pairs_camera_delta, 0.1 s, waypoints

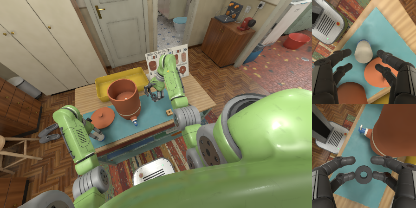R -31 -44 729, -37 70 61, -74 -62 27, 28, tips 19 -23 130, 18 20 129, -18 24 131, -18 -26 130. L -399 187 699, -1 54 84, -89 -38 24, 54, tips 18 35 146, 18 -35 147, -18 -35 147, -18 35 147. Base. Camera 816, 0 -54 -84

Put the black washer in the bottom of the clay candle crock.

R: position x=-51 y=-51 z=-57 rotation rx=+0.0 ry=+2.0 rz=+4.4 grip=-1 thumb thumb_x=+0 thumb_y=+0 thumb_z=+0 index index_x=+0 index_y=+0 index_z=+0 middle middle_x=+0 middle_y=-4 middle_z=-1 ring ring_x=+0 ring_y=+4 ring_z=-1 | L: position x=+1 y=+0 z=-1 grip=-1 thumb thumb_x=+0 thumb_y=+0 thumb_z=+0 index index_x=+0 index_y=+0 index_z=+0 middle middle_x=+0 middle_y=+0 middle_z=+0 ring ring_x=+0 ring_y=+0 ring_z=+0 | base forward=+0 left=-1 turn_left=+0.0
